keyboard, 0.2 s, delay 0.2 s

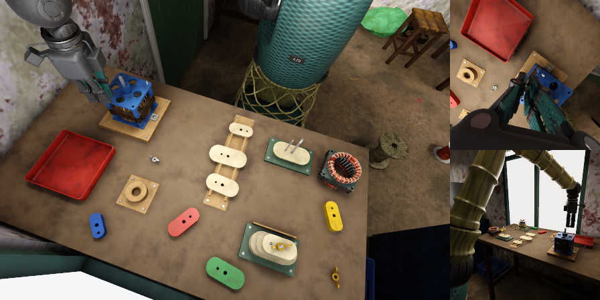R -274 461 370, 0 100 0, 1 0 100, 9. Camera 642, 8 89 44, 100 -9 0

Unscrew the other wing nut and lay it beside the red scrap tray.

> d14 f30 s26 e5 x9
